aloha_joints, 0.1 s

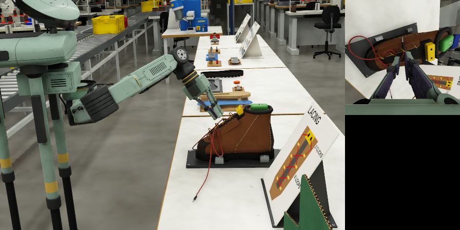R joints 78 106 -67 119 -97 86 -19, 726 -144 178, 54 -20 -82, 72 -39 57, 12. Torso joints 617. Base. Camera 463 -1659 647, 7 95 -29, 100 -8 -5
[1.359, 1.842, -1.176, 2.076, -1.692, 1.508, -0.327, 0.10, 0.617, 0.000, 0.000, 0.000]

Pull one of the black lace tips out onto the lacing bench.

[1.304, 1.898, -1.223, 2.093, -1.744, 1.538, -0.246, 0.20, 0.617, 0.000, 0.000, 0.000]
